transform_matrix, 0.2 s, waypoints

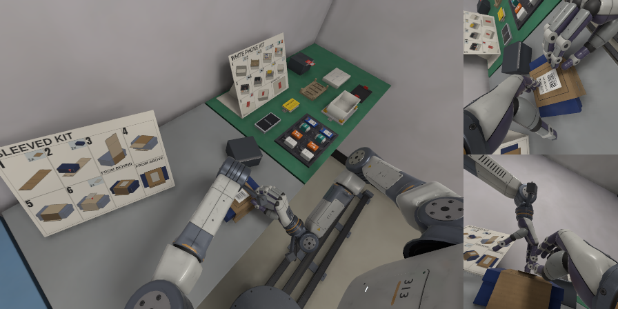R 420 -191 108, 96 17 -22, 25 -18 95, 18, tips 15 30 124, 21 63 125, 4 64 125, -13 64 122, -27 66 109. L 509 -141 96, 15 30 -94, -12 95 28, 96, tips 15 12 123, 21 -106 124, 4 -106 126, -12 -107 122, -28 -103 103. Base. Camera 358 177 789, 28 -53 -80, -77 -62 15
right matrix: -0.121 0.249 0.961 0.420 0.970 -0.176 0.168 -0.191 0.211 0.952 -0.220 0.108; gripper: 0.018; thumb: 0.015 0.030 0.124; index: 0.021 0.063 0.125; middle: 0.004 0.064 0.125; ring: -0.013 0.064 0.122; little: -0.027 0.066 0.109
left matrix: -0.981 -0.123 0.153 0.509 -0.074 0.952 0.296 -0.141 -0.182 0.279 -0.943 0.096; gripper: 0.096; thumb: 0.015 0.012 0.123; index: 0.021 -0.106 0.124; middle: 0.004 -0.106 0.126; ring: -0.012 -0.107 0.122; little: -0.028 -0.103 0.103
base: 0.000 0.000 0.000

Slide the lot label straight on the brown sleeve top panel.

right matrix: -0.118 0.255 0.960 0.421 0.971 -0.172 0.165 -0.191 0.207 0.952 -0.227 0.107; middle: 0.005 0.063 0.125
left matrix: -0.983 -0.119 0.140 0.510 -0.070 0.946 0.315 -0.138 -0.170 0.300 -0.939 0.090; gripper: 0.088; index: 0.021 -0.096 0.127; middle: 0.004 -0.107 0.125; ring: -0.013 -0.107 0.122; little: -0.028 -0.105 0.103
